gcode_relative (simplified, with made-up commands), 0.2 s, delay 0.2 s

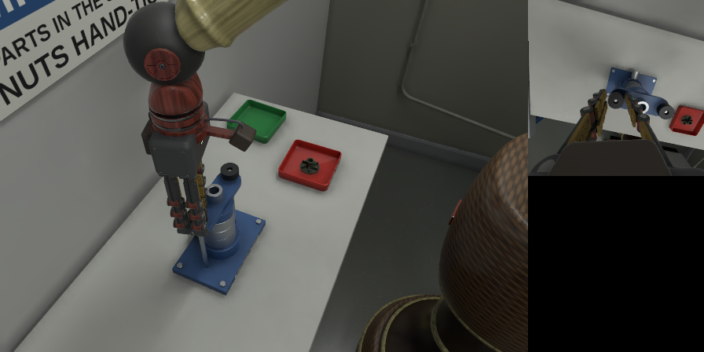R 535 433 174, 0 1 -100, 45 -89 -1, 38. Camera 229 692 670, 39 -56 -73, -82 -57 0

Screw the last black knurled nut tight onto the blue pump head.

G91 G1 X-0.3 Y0.1 Z0.0 A-0.1 B-0.4 C25.8 S38.3
